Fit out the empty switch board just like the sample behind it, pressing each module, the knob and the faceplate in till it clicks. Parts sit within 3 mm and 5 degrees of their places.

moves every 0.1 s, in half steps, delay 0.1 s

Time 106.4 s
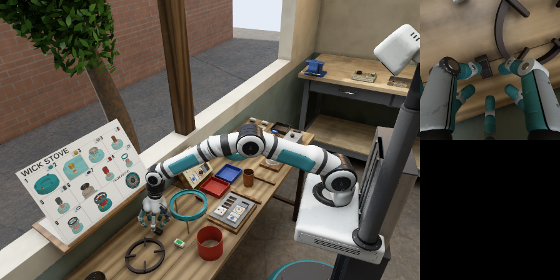C533 R426752470483598489404486525053t500465647i533489646m520528647r480528647l467489646e530648469

R504496499493508507500
R504500499495504503500
R502502500
hold
hold
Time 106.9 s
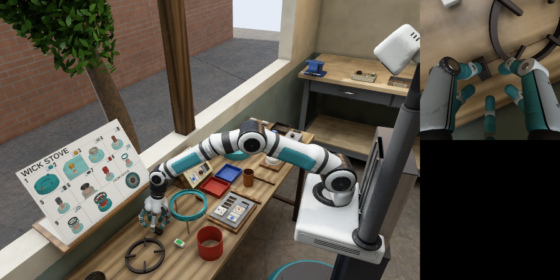C533 R426752470478597486406483531053t500465647i533489646m520528647r480528647l467489646e531645470

hold
R507502495495496495500t500499500i501500500m501502500r499501500l498499500
R512506490491494490500
R512510492491494490500m501501500
R507514495493494491500
R504518499
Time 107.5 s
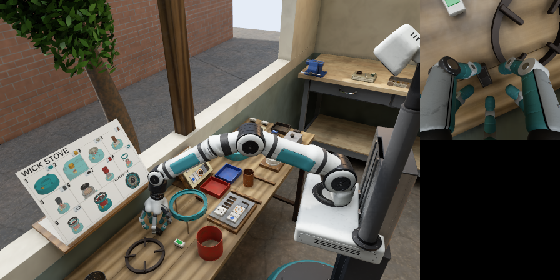C533 R428754468484597481405490528055t500464647i533489646m521529647r479529647l466489646e530648471

R504524501
R504520501
R502514502
hold
R502500500
